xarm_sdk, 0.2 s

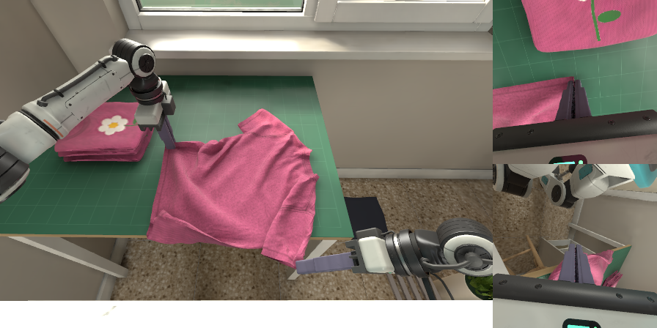R 237 -118 793, 3 72 -69, -10 69 72, 3. L 573 219 785, 0 -1 -100, 100 0 0, 3. Base. Head 0 55. Camera 142 0 1294, 57 0 -82, 0 -100 0
right.set_servo_cartesian([237.4, -117.8, 793.0, 134.1, 5.3, -176.9])
right.set_gripper_position(17)
left.set_servo_cartesian([572.8, 219.3, 785.1, -179.8, 0.3, 89.7])
left.set_gripper_position(19)
base.move(0.0, 0.0, 0.0)
head.move(-0.1, 54.9)

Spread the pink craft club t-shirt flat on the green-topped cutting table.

right.set_servo_cartesian([239.3, -114.0, 793.0, 134.1, 5.3, -176.9])
right.set_gripper_position(0)
left.set_servo_cartesian([579.9, 222.7, 792.6, -180.5, 0.3, 89.7])
left.set_gripper_position(0)
base.move(-0.1, 0.0, 0.0)
